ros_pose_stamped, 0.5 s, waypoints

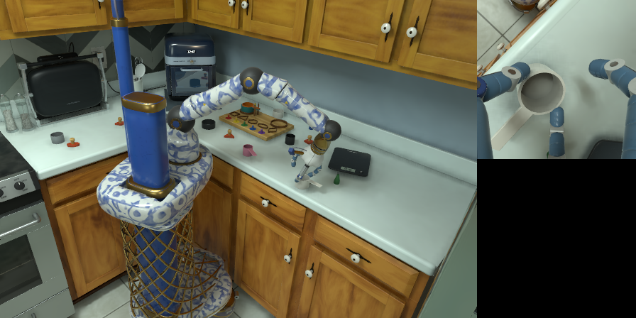R 164 -486 55, 21 35 -91, 98 -6 20, 68, tips 0 -40 146, 40 24 147, -34 20 147. Base. Camera -1049 -700 795, 81 32 -50, 40 -92 4
pose: {position: {x: 0.1641, y: -0.4857, z: 0.0546}, orientation: {x: -0.701, y: -0.683, z: -0.201, w: 0.054}}
gripper: {position: 0.0684}
thumb: {thumb_x: 0.0000, thumb_y: -0.0400, thumb_z: 0.1465}
index: {index_x: 0.0404, index_y: 0.0236, index_z: 0.1466}
middle: {middle_x: -0.0341, middle_y: 0.0204, middle_z: 0.1467}
base: {forward: 0.0000, left: 0.0000, turn_left: 0.000}

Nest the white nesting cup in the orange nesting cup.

pose: {position: {x: 0.1640, y: -0.4855, z: 0.0550}, orientation: {x: -0.701, y: -0.683, z: -0.201, w: 0.054}}
gripper: {position: 0.0526}
thumb: {thumb_x: 0.0000, thumb_y: -0.0377, thumb_z: 0.1473}
index: {index_x: 0.0403, index_y: 0.0238, index_z: 0.1464}
middle: {middle_x: -0.0290, middle_y: 0.0144, middle_z: 0.1466}
base: {forward: 0.0000, left: 0.0000, turn_left: 0.001}
